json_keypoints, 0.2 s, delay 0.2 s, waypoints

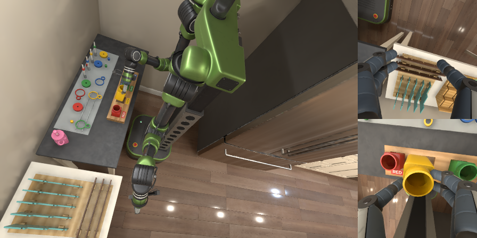R 341 27 1045, 14 12 -98, 22 -97 -9, 42, tips 0 -30 145, 12 30 147, -12 29 147. L 117 631 1122, 0 0 -100, -22 97 0, 70, tips 0 44 146, 12 -43 147, -12 -43 147. Base. Camera 213 655 2012, -24 -46 -85, -94 -13 33
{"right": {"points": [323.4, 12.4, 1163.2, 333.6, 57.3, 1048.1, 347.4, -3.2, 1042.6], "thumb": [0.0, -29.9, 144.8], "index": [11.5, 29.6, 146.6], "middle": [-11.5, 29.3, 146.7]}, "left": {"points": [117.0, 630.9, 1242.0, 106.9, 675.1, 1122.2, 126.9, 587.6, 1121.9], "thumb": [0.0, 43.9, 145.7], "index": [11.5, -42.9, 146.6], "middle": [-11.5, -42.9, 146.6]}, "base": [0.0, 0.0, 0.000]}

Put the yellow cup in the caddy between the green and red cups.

{"right": {"points": [322.8, -13.8, 1110.5, 335.6, 24.2, 994.9, 347.0, -22.0, 990.8], "thumb": [0.0, -21.3, 142.8], "index": [11.5, 21.6, 144.7], "middle": [-11.5, 22.3, 145.6]}, "left": {"points": [117.1, 630.9, 1241.6, 106.9, 675.3, 1121.8, 126.9, 587.5, 1121.5], "thumb": [0.0, 44.1, 145.9], "index": [11.5, -43.3, 146.6], "middle": [-11.5, -43.3, 146.6]}, "base": [-0.3, 0.0, 0.000]}
